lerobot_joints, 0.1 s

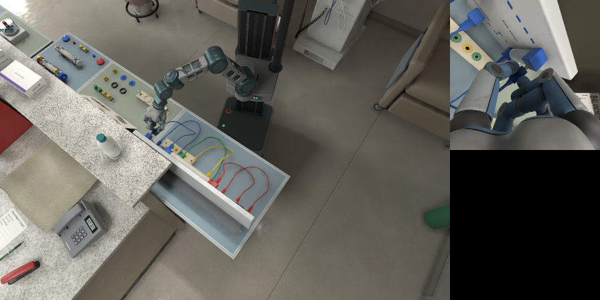R joints -10 63 28 83 -13 37 57, 615 -383 1016, 45 -30 -84, -22 -95 22, 4, tips 0 -27 164, -17 0 124, 0 -5 144, 23 0 95. Torso joints 582. Base. Camera 1149 227 2247, -39 -14 -91, -29 96 -3
{"j1.pos": -10.0, "j2.pos": 62.7, "j3.pos": 28.2, "j4.pos": 83.4, "j5.pos": -12.6, "j6.pos": 36.8, "j7.pos": 57.1, "grip.pos": 2, "thumb_x.pos": 0.0, "thumb_y.pos": -27.2, "thumb_z.pos": 163.9, "index_x.pos": -16.6, "index_y.pos": 0.0, "index_z.pos": 124.3, "middle_x.pos": 0.0, "middle_y.pos": -4.5, "middle_z.pos": 143.9, "ring_x.pos": 22.7, "ring_y.pos": 0.0, "ring_z.pos": 95.3, "t1.pos": 581.7, "forward.pos": 0.0, "left.pos": 0.0, "turn_left.pos": 0.0}

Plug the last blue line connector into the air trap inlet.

{"j1.pos": -9.6, "j2.pos": 61.9, "j3.pos": 28.9, "j4.pos": 82.4, "j5.pos": -12.3, "j6.pos": 36.9, "j7.pos": 57.4, "grip.pos": 0, "thumb_x.pos": 0.0, "thumb_y.pos": -7.9, "thumb_z.pos": 157.3, "index_x.pos": -20.2, "index_y.pos": 0.0, "index_z.pos": 120.5, "middle_x.pos": 0.0, "middle_y.pos": -18.5, "middle_z.pos": 131.8, "ring_x.pos": 23.4, "ring_y.pos": 0.0, "ring_z.pos": 98.9, "t1.pos": 581.7, "forward.pos": 0.0, "left.pos": 0.0, "turn_left.pos": 0.0}
